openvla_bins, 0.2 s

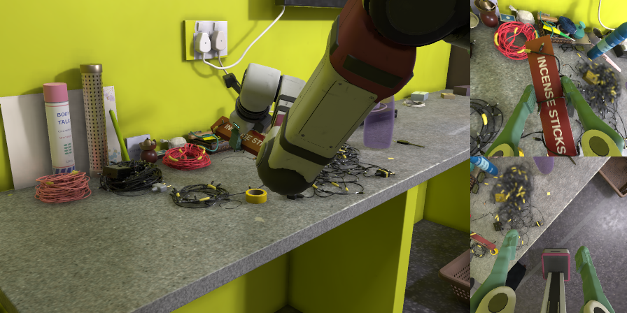R 450 -245 971, -11 86 49, 92 27 -27, 100. L 20 -50 1025, -12 40 91, 66 -65 38, 43. Camera 355, 0 -96 -29

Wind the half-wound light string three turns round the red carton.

128 128 128 128 128 128 255 127 136 126 141 121 112 88
